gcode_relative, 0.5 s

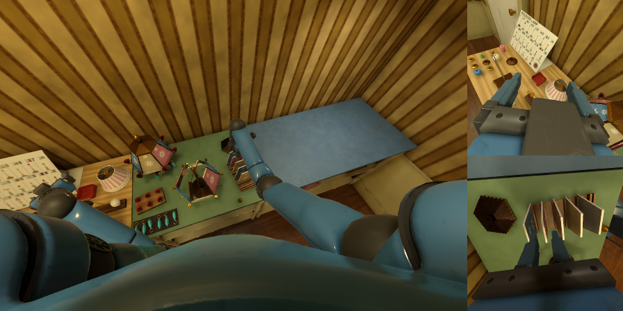R 597 -53 176, 0 0 -100, -93 -37 0, 28. L 349 648 387, 47 76 -46, 85 -52 1, 94. Base. Camera 100 -4 934, 54 -3 -84, -6 -100 0

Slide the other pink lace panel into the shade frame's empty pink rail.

T1 G91 G1 X2.0 Y-1.9 Z-24.0 A0.0 B0.0 C-0.5 S27.9
